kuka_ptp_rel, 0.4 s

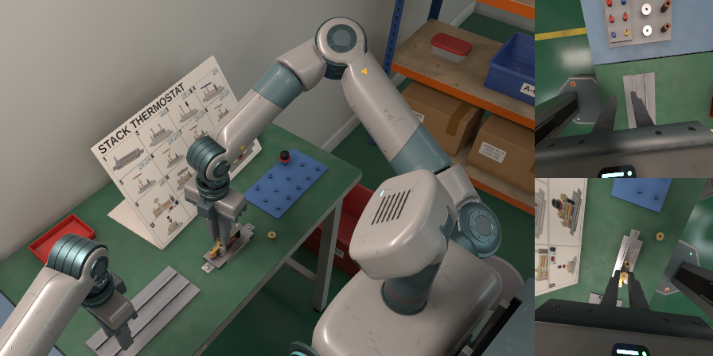R joints 120 12 -112 110 -66 67 162, 491 20 70, -1 0 -100, -96 -28 1, 19. L joints 112 66 -92 131 109 -98 -14, 424 326 117, -1 0 -100, 99 15 -1, 33. Torso joints 555. Base. Camera -79 407 1026, 49 -46 -74, -69 -72 -1

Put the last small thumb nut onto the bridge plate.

R: PTP_REL {A1 -0.17, A2 0.25, A3 0.69, A4 -0.11, A5 0.00, A6 0.75, A7 -2.98}
R: GRIP(29.7)
